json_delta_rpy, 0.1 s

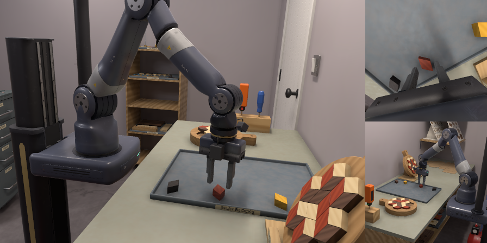R 491 -152 51, 0 0 -100, 95 -32 0, 44. Base. Camera 514 -855 404, -17 95 -27, 98 19 4

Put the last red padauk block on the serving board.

{"arm": {"position": {"x": 0.1, "y": 0.1, "z": -4.6}}}
